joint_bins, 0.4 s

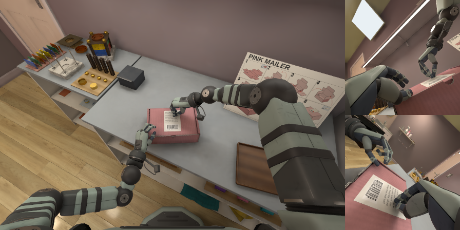R joints 98 4 11 62 -41 -21 -53, 570 -11 92, -3 23 -97, 31 93 21, 0, tips 11 34 102, 19 40 105, 3 42 105, -11 41 102. L joints 26 36 88 101 -71 10 -129, 479 84 98, 78 -42 -46, -56 -15 -81, 14, tips 13 -26 104, 20 -53 106, 5 -54 105, -8 -34 55. Torso joints 767. Base. Head 0 54. Camera 124 1 710, 58 0 -81, 0 -100 0

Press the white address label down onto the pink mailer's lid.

143 130 119 165 124 147 116 1 129 142 121 127 120 124 129 123 125 129 126 127 128 128 128 128 128 128 128 75 128 128 128 128 128 128 128 128 128 128 128 128 128 128 128 128 128 128
